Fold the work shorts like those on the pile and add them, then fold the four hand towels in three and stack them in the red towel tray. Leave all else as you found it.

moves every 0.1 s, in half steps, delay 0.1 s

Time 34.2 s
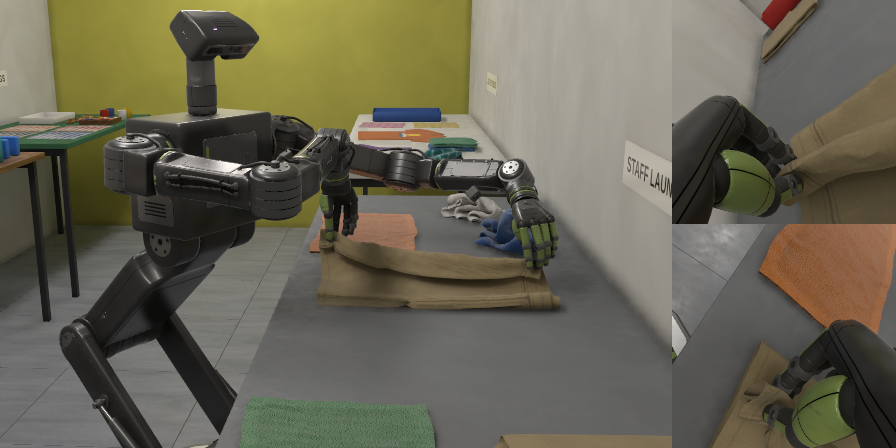C514 R498615680498596473513527595000t516532624i521547625m508547626r487547622l472549610e475569601 L600619644511591461506539592000t515463625i521445627m501450627r488453622l473451610e539586730

R500538518483500499500 L499518520482500500500
R499532514486500499500 L497518515486500502500
R498524510490500501500 L496512511489500502500
R498518507493500501500 L497510508492500499500
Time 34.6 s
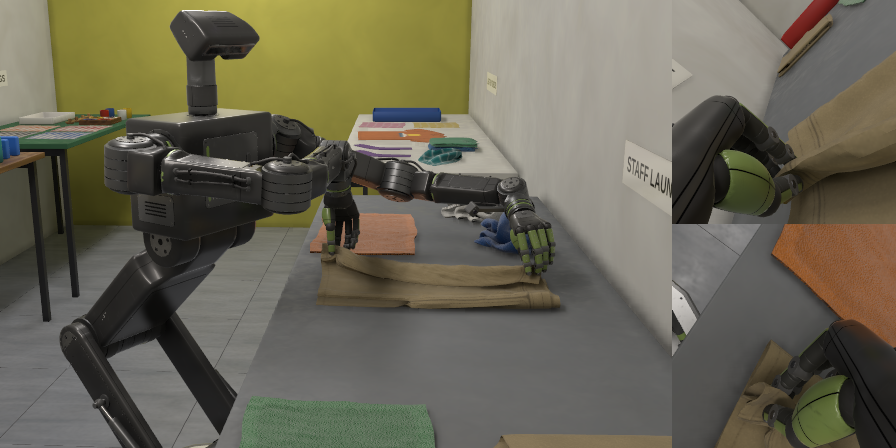C514 R499622684498593462513538592000t516532624i521547625m508547626r487547622l472549610e477569607 L600623648510586450506550587000t515463625i521445627m501450627r488453622l473451610e537591732

R498508504
L498498501498500501500
hold
R497498500
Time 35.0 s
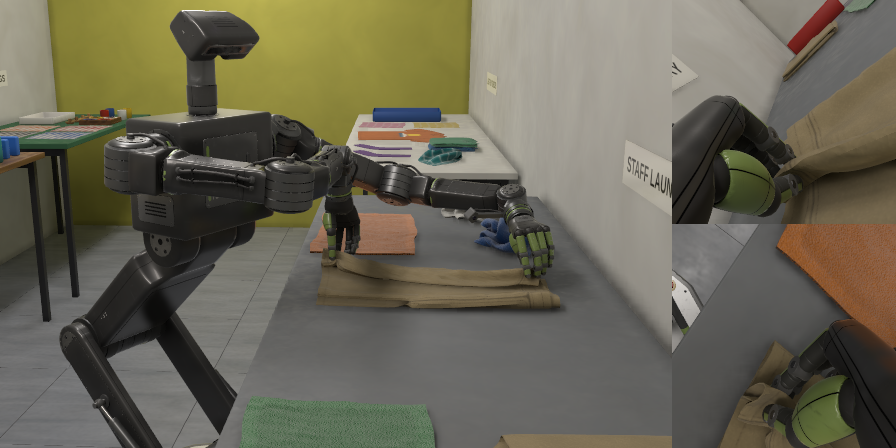C514 R499625685497591459513541590000t516532624i521547625m508547626r487547622l472549610e478569610 L600625649509584446506553584000t515463625i521445627m501450627r488453622l473451610e536593732

hold
Rt503532487i497483491 L497498500t504467484
Rt502524491i498491495m497496496r500504500l500504500 Lt502476489i499515493m503507495r500496500l499496500
Rt500509497i499506500m497507499r500512501l499510501 Lt501494497i500501498m502495498r499489501l498487501
Rt500498500i500514501m497516501r499516500l500515500 Lt500507500i500492499m501488499r500487500l499487500
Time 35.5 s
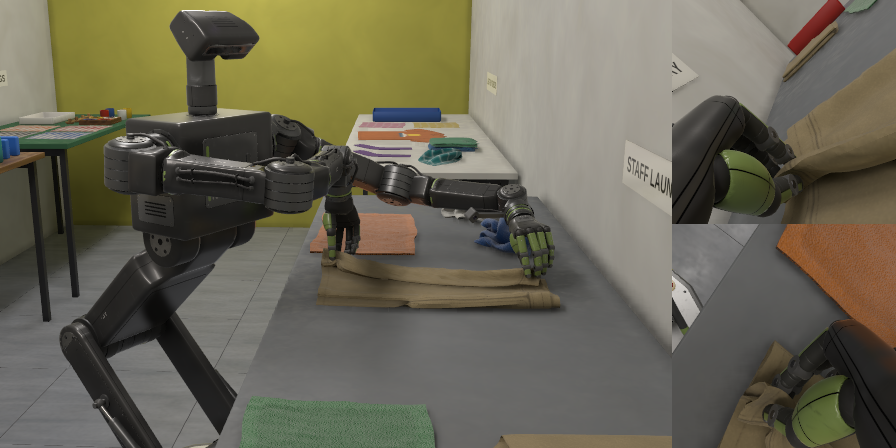C514 R499625685497591459513541590001t516532624i521548625m507548626r487547622l472550610e478570610 L600625649509584447506553584000t515463625i521445627m502449627r488452622l473450610e536593732

Rt500495501i501515501m498512500r500511500 Lt499510500i501490499m501488499l501487500
Rt500492502i501514500m499513500r500508499l501506499 Lt499511501i500490499m502489499r501493499l501493499
Rt500496501i500506500m500505499l501505499 Lt500506500i500495499m501495499r500494500l501495499
Ri500501500m500502500r500503500 Lt500501500i500499500m500499500
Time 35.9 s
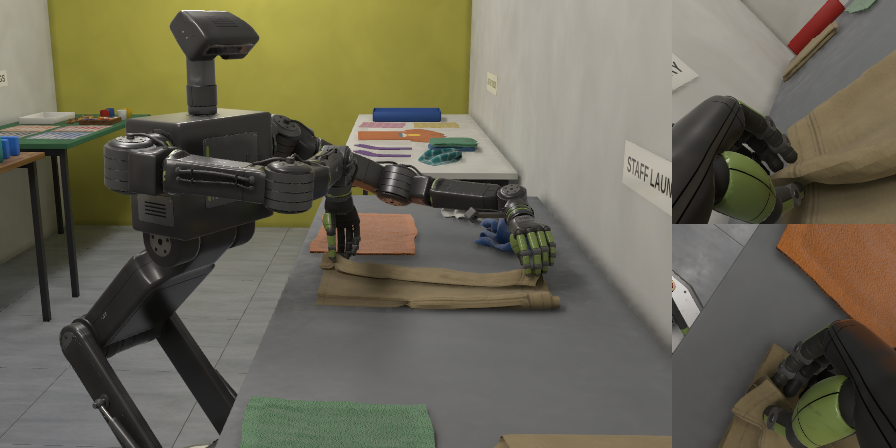C514 R499625685497591459513541590021t515529625i521565625m504565625r487563621l472564609e478570610 L600625649509584447505553585022t515472624i521434625m504434625r488438622l472434609e536593732

Li500502500l500499500
hold
Lt501495499i500499500r500504500l500504500
Lt501491498i500501499m500502499
Lt501490498i500502499
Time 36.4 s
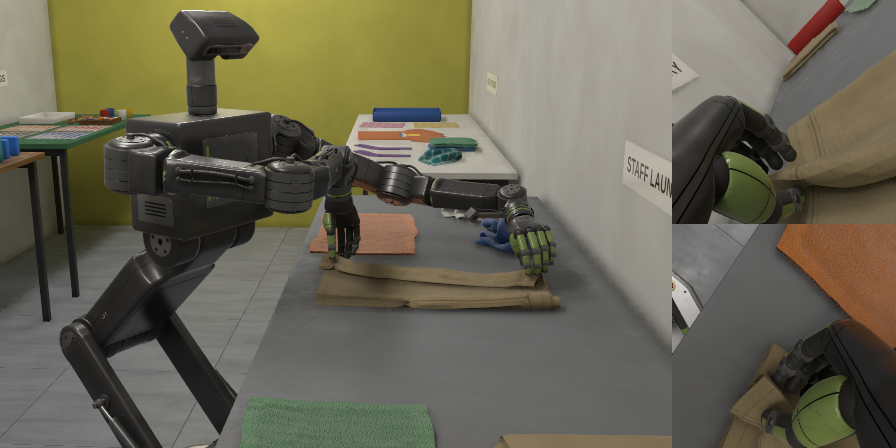C514 R499625685497591459513541590021t515529625i521565626m504565625r487565622l473568609e478570610 L600625649509584447505553585020t515470624i521435625m504435625r487437622l472435609e536593732

R497498503504500499500 L497498503502500499500t500494499
R498500504507500499500 L498498507504500499500
R498500507507500499500 L498500510507500499500l500501500
R498500507507500499500 L498498510507500499500t500502501i500499501r500501500
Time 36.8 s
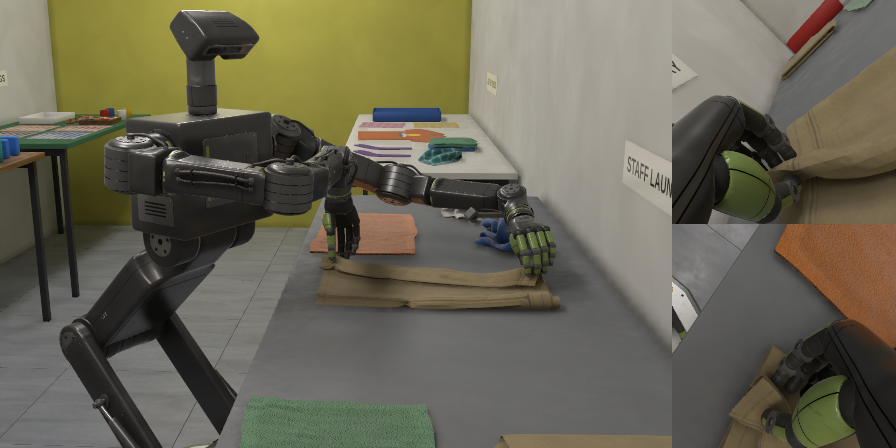C514 R499625685497592462513538592021t515529625i521565626m504565625r487565622l473568609e478570609 L600625650510585448506552585011t516463623i521437624m504436625r488439622l472437609e536592733

R499502508510500499500 L496500511509500498500t500503501
R499502508511500498500 L498500513510500499500l500501500
R498500510511500498500 L499500514510500499500r500501500
R498500513513500500500 L500500516510498499500t500501500
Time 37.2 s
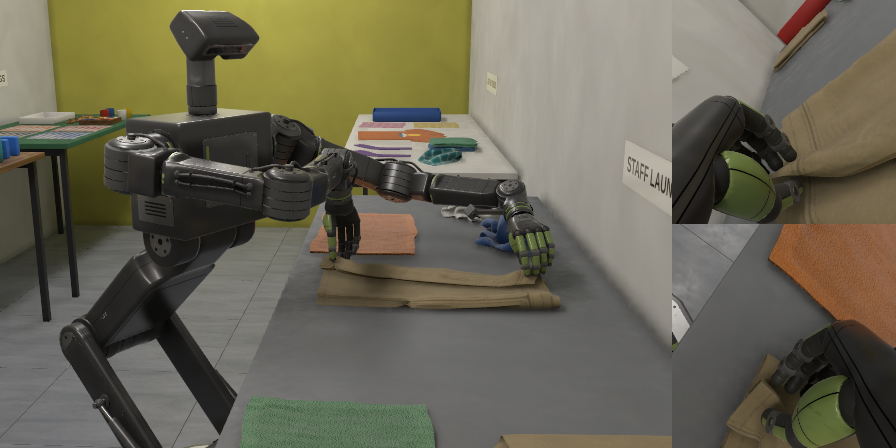C514 R499626688498595469513531594021t515529625i521565626m504565625r487565622l473568609e477574607 L601626653510588454506545589014t515465624i521436625m504436625r488440622l472438609e537590735

R497500515514500498500 L499498517511498498500t500501500
R499500514516500497500 L499496520513500500500t500501500i500499500
R500498516517500498500 L499496520513500500500t500501500
R499498517516500500500 L497498518513498500500t500505501m500499501r500494500l500495500
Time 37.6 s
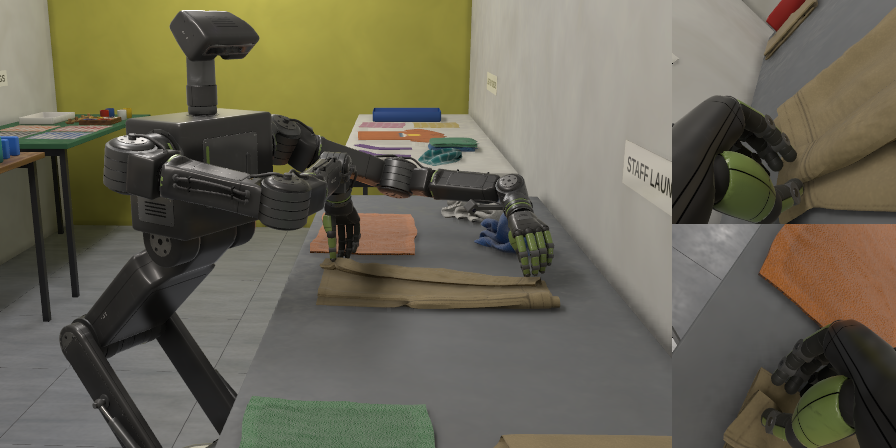C514 R499626692499598480513520597021t515528625i521565626m504565625r487565622l473568609e476578606 L601626657511592462506537593016t515467624i521435625m504436625r488441622l472438609e537588737

R499496517516500500500 L497496518511500498500
R499498517517500498500 L499496520511500498500
R499498517514500498500 L497496518511500498500i500501500l500498500
R497498515514500498500 L499496517510498499500
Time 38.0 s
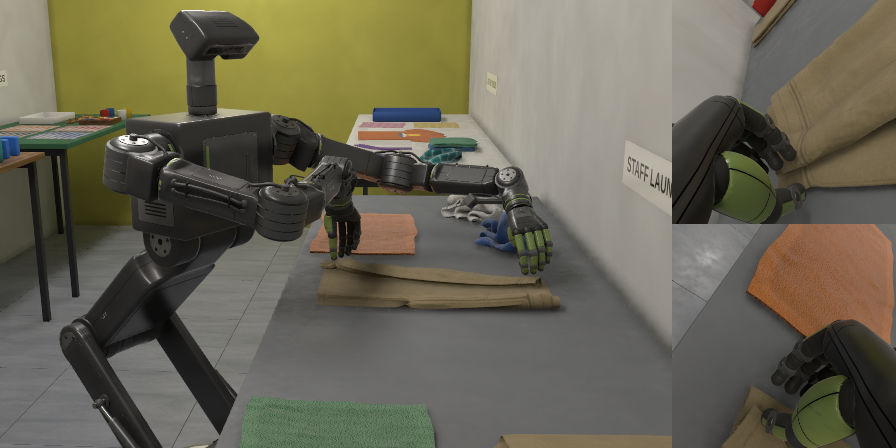C514 R500626696500600492513508599021t515528625i521565626m504565625r487565622l473568609e474582605 L601627662512595471506529596021t515471625i521435625m504435626r488435622l472433609e537586739

R499498514513500500500 L500496516510498499500
R499498511510500499500 L499496514510500499500
R499498511510500499500 L498496513507500499500e502486506
R499498511510500499500 L496496511506500500500
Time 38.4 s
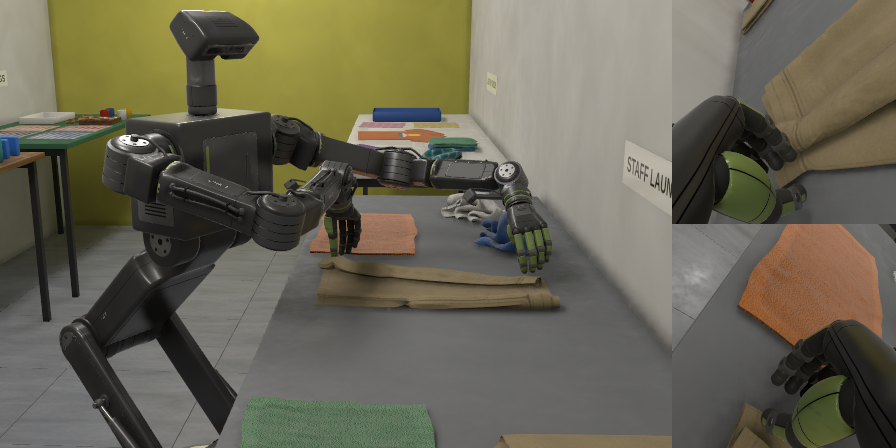C514 R500626700500600501513499599021t515528625i521565626m504565625r487565622l473568609e473586604 L602626666513597478505522597021t515471625i521436625m504435626r488435622l472433609e538583741

R498498510509500498500 L498496510506500500500
R497498508507502499500 L498498510504500499500
R497498505
R498498501502500499500 L498498501502500499500
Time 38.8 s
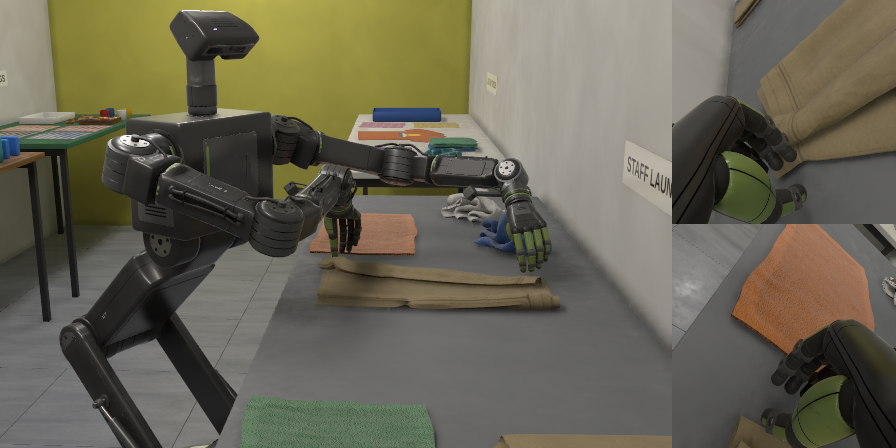C514 R500626702500600507514493599021t515528625i521565626m504565625r487565622l473568609e472588604 L602626668513597481505518598021t515471625i521436625m504435626r488435622l472433609e538582741

hold
L496496498
hold
hold
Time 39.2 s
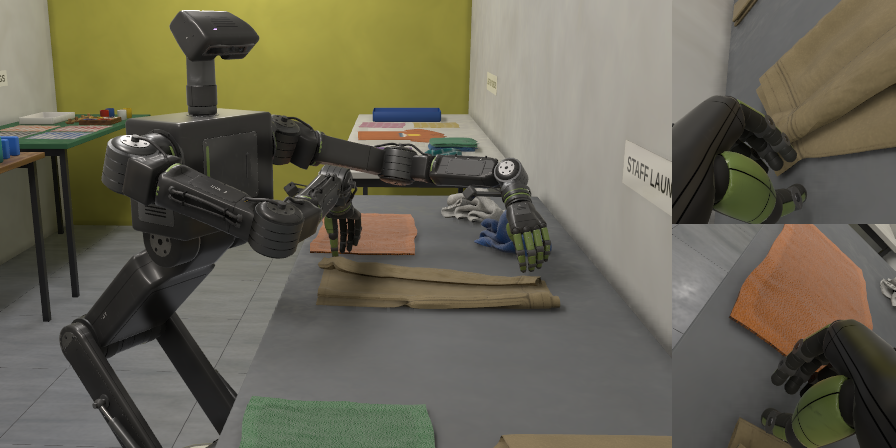C514 R500626702501600507514493599021t515528625i521565626m504565625r487565622l473568609e472588604 L602626668513597482505518598021t515471625i521436625m504435626r488435622l472433609e538582741

R499492496503500500500t500495500i500505500m500505500r500505500l500505500 L492490499503500500500t500505500i500494501m500494500r500495500l500494500
R503484492t500487500i500513500m500513500r501511500l500511500e501490492 L487484498507500502500t500513500i500487501m500487500r500487500l500488500
R505480488503502500500e502482487 L483476496508500503500i500488500r500490500
R507478483504502499500r500508500l500508500e501478483 L482474497508500503500r500492500l500492500
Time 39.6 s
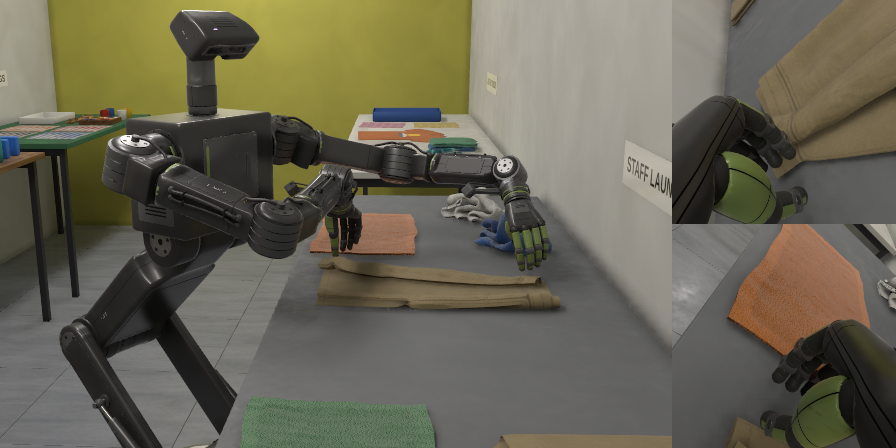C514 R501624701501600509514491599037t515521625i521573626m504573626r488572622l473575609e472586602 L600624668512598485505515599037t515479625i521427626m504427626r487427622l472425609e538580742

R508474482507502499500e499476477 L479472497510502502500l500497500
R513472478508502501500e497480479 L475470495513502502500i500499500
R516476473508502501500r500501500e495480475 L469472492515502505500
R518478469508502501500e492480472 L468476491517502507500
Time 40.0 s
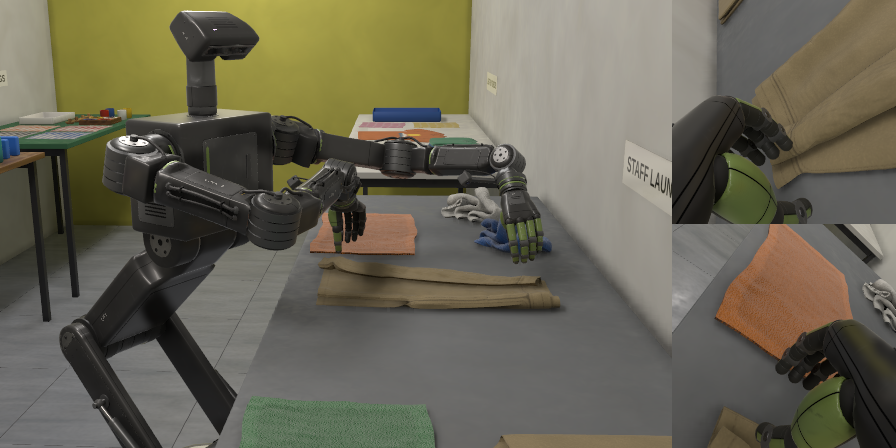C514 R504619697501599514516486598047t515516625i521578626m504578625r487578622l473580609e471581597 L596619667510599493506507600046t515484625i521423625m504422626r487422622l472420609e539577742

R523486462510504499500e487492469 L466484485518502506500
R528492452510504499500e484502469 L462492480520504504500
R534494444511504501500e481502466 L457496474522504505500
R537494439511504501500e480504467 L454496468524504503500
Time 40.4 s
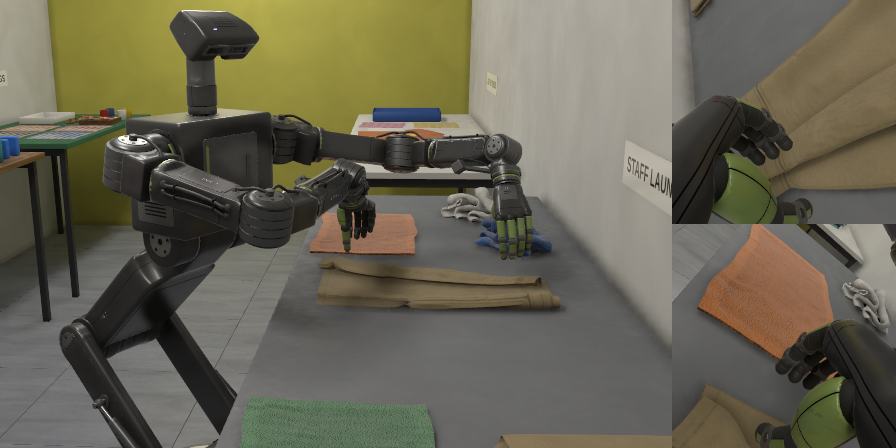C514 R510617688501598521518479596047t515515625i521578626m504578625r488578622l473580609e468580589 L588617664506600507508493599047t515484625i521423625m504422626r487422622l472420609e540574738

R539496438511504501500e478512471 L456496467524506503500
R537498439511504501500e479522479 L457496466522506505500
R531498447510504499500 L463496469521504503500
R526498457510504499500 L467498473521504503500
